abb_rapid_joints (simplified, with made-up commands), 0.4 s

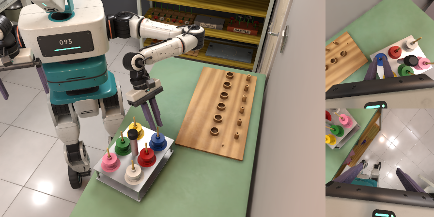R joints 131 41 -96 113 -53 98 -107, 341 -151 316, 0 0 -100, 0 -100 0, 128. L joints 94 57 -84 120 72 -97 89, 479 288 181, 36 20 -91, 49 -87 0, 20. Torso joints 399. Base. Camera 1232 155 1055, -68 14 -72, 21 98 -1
T_ROB_R: MoveAbsJ [131.0,40.8,-95.8,112.7,-53.2,97.5,-107.2], v10, fine, tool0;
T_ROB_R: g_MoveTo 128.0;
T_ROB_L: MoveAbsJ [94.4,57.3,-84.4,119.8,72.2,-97.3,89.4], v10, fine, tool0;
T_ROB_L: g_MoveTo 19.8;
Set_torso [398.6];
Set_base [0.0,0.0,0.0];

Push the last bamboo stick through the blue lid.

T_ROB_R: MoveAbsJ [131.0,40.8,-95.9,112.8,-53.3,97.4,-107.2], v10, fine, tool0;
T_ROB_L: MoveAbsJ [102.7,55.3,-81.8,130.5,83.9,-105.4,101.7], v300, fine, tool0;
T_ROB_L: g_MoveTo 94.1;
